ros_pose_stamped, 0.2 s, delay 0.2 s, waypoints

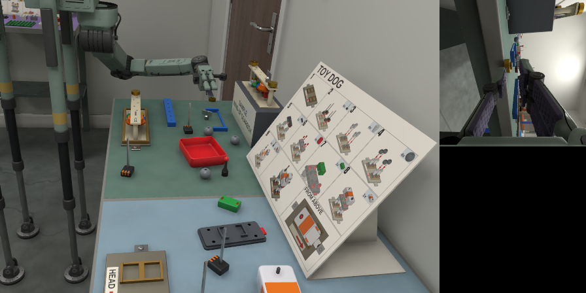R 614 -105 17, 2 -100 -7, -7 -7 100, 19. Base. Camera 366 -1424 497, 20 86 -46, 98 -17 10
pose: {position: {x: 0.6138, y: -0.1050, z: 0.0173}, orientation: {x: 0.730, y: -0.021, z: 0.031, w: 0.683}}
gripper: {position: 0.0189}
base: {forward: 0.0000, left: 0.0000, turn_left: 0.000}

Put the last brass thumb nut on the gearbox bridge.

pose: {position: {x: 0.6116, y: -0.1039, z: 0.0046}, orientation: {x: 0.712, y: 0.001, z: 0.008, w: 0.702}}
base: {forward: -0.0001, left: 0.0000, turn_left: 0.000}
